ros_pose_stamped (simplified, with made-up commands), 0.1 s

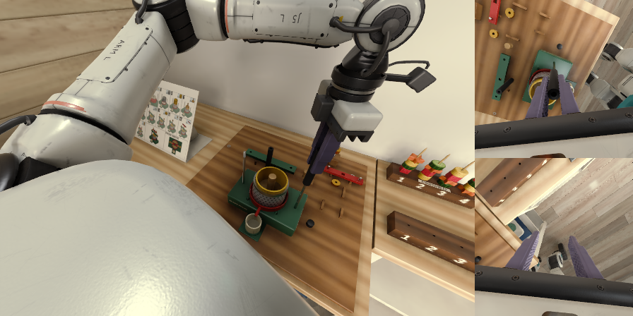R 490 -280 205, 0 0 -100, -50 -87 0, 60. L 443 130 260, 0 0 -100, -71 -70 0, 18. Base. Head 46 45. Camera 126 58 550, 49 51 -71, 72 -69 0
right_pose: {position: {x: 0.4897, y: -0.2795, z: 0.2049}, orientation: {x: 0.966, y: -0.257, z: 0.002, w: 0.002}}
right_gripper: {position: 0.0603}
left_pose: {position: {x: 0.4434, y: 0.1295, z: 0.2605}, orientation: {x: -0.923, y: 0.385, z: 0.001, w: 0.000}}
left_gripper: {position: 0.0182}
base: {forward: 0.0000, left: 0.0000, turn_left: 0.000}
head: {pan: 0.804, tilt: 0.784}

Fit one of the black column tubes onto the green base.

right_pose: {position: {x: 0.4897, y: -0.2792, z: 0.2051}, orientation: {x: 0.966, y: -0.257, z: 0.002, w: 0.002}}
left_pose: {position: {x: 0.4440, y: 0.1293, z: 0.2573}, orientation: {x: -0.923, y: 0.385, z: 0.000, w: 0.001}}
left_gripper: {position: 0.0076}
head: {pan: 0.803, tilt: 0.782}
